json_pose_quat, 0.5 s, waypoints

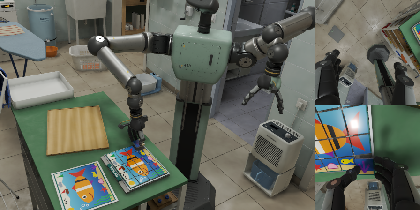R 435 -233 59, -5 9 -99, -74 -68 -2, 32, tips 0 -26 145, 23 24 147, 0 24 147, -23 24 147. L 454 306 381, 0 0 -100, 0 -100 0, 126, tips 0 76 145, 23 -74 147, 0 -74 147, -23 -74 147. Base. Camera 1637 47 1003, -85 -14 -51, -20 98 7
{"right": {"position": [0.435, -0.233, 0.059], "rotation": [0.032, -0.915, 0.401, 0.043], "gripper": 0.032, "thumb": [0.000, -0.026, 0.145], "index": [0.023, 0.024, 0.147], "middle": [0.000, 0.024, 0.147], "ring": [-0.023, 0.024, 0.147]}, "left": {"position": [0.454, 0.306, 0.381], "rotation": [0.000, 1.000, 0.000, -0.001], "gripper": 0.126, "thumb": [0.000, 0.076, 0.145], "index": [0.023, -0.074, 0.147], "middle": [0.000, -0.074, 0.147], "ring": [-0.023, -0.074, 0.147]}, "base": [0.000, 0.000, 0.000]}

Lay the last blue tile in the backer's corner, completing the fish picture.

{"right": {"position": [0.435, -0.230, 0.058], "rotation": [0.031, -0.920, 0.387, 0.044], "gripper": 0.018, "thumb": [0.000, -0.012, 0.140], "index": [0.023, 0.016, 0.145], "middle": [0.000, 0.016, 0.145], "ring": [-0.023, 0.017, 0.145]}, "left": {"position": [0.453, 0.305, 0.381], "rotation": [0.000, 1.000, 0.000, 0.000]}}
